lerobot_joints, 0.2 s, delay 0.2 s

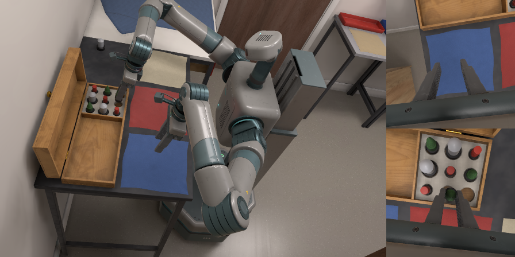R joints 111 20 -93 108 -84 88 -93, 575 -23 74, 25 0 -97, 0 -100 0, 23. L joints 134 59 -91 133 -62 97 -105, 409 277 179, 24 0 -97, 0 -100 0, 44. Torso joints 462. Base. Camera 510 915 1054, -19 -62 -76, -97 2 23
{"right_j1.pos": 111.1, "right_j2.pos": 20.4, "right_j3.pos": -92.9, "right_j4.pos": 107.6, "right_j5.pos": -84.3, "right_j6.pos": 87.7, "right_j7.pos": -93.0, "right_grip.pos": 18, "left_j1.pos": 134.1, "left_j2.pos": 59.1, "left_j3.pos": -91.3, "left_j4.pos": 133.2, "left_j5.pos": -62.1, "left_j6.pos": 97.0, "left_j7.pos": -104.6, "left_grip.pos": 35, "t1.pos": 462.3, "forward.pos": 0.0, "left.pos": 0.0, "turn_left.pos": 0.0}

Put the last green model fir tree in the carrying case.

{"right_j1.pos": 108.8, "right_j2.pos": 19.5, "right_j3.pos": -94.1, "right_j4.pos": 108.5, "right_j5.pos": -87.1, "right_j6.pos": 86.1, "right_j7.pos": -91.2, "right_grip.pos": 15, "left_j1.pos": 134.1, "left_j2.pos": 59.2, "left_j3.pos": -91.3, "left_j4.pos": 133.2, "left_j5.pos": -62.1, "left_j6.pos": 97.0, "left_j7.pos": -104.6, "left_grip.pos": 35, "t1.pos": 462.3, "forward.pos": 0.1, "left.pos": 0.0, "turn_left.pos": 0.0}
